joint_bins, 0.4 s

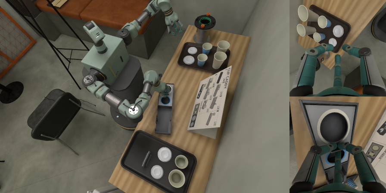R joints 89 15 -97 118 -148 101 -92, 456 22 66, 37 11 -92, 91 -24 34, 7, tips 0 -11 146, 8 4 146, -12 8 147. L joints 91 80 -49 124 -135 137 -129, 382 416 292, 41 0 -91, -45 -87 -20, 27, tips 0 22 147, 19 -11 146, -19 -11 146. Torso joints 297. Base. Camera 706 -468 1130, -32 33 -89, 88 45 -15

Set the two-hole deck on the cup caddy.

128 128 128 129 128 128 128 38 128 123 128 133 130 128 126 129 128 128 128 128 128 128 128 128 50 128 128 128 128 128 128 128 128 128 128 128 128 128
